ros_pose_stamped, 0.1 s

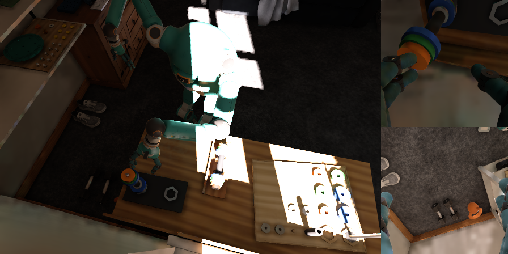R 225 -435 190, 0 -1 -100, 0 100 -1, 126, tips 0 -75 146, 12 74 147, -12 74 147. L 693 161 291, 49 -9 -87, -29 92 -25, 66, tips 0 42 146, 12 -41 147, -12 -41 147. Base. Camera 799 519 1181, -37 -30 -88, -56 83 -4
right_pose: {position: {x: 0.2247, y: -0.4350, z: 0.1900}, orientation: {x: 0.000, y: -1.000, z: 0.005, w: 0.002}}
right_gripper: {position: 0.1261}
right_thumb: {thumb_x: 0.0000, thumb_y: -0.0749, thumb_z: 0.1456}
right_index: {index_x: 0.0115, index_y: 0.0737, index_z: 0.1467}
right_middle: {middle_x: -0.0115, middle_y: 0.0737, middle_z: 0.1467}
left_pose: {position: {x: 0.6925, y: 0.1606, z: 0.2906}, orientation: {x: -0.173, y: 0.951, z: -0.090, w: 0.240}}
left_gripper: {position: 0.0662}
left_thumb: {thumb_x: 0.0000, thumb_y: 0.0420, thumb_z: 0.1458}
left_index: {index_x: 0.0115, index_y: -0.0412, index_z: 0.1467}
left_middle: {middle_x: -0.0115, middle_y: -0.0415, middle_z: 0.1465}
base: {forward: 0.0000, left: 0.0000, turn_left: 0.000}

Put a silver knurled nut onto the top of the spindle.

right_pose: {position: {x: 0.2249, y: -0.4348, z: 0.1899}, orientation: {x: 0.000, y: -1.000, z: 0.005, w: 0.002}}
right_index: {index_x: 0.0115, index_y: 0.0736, index_z: 0.1468}
right_middle: {middle_x: -0.0115, middle_y: 0.0736, middle_z: 0.1468}
left_pose: {position: {x: 0.6807, y: 0.2045, z: 0.2742}, orientation: {x: -0.352, y: 0.910, z: -0.107, w: 0.193}}
left_gripper: {position: 0.0659}
left_index: {index_x: 0.0115, index_y: -0.0417, index_z: 0.1468}
left_middle: {middle_x: -0.0115, middle_y: -0.0413, middle_z: 0.1465}
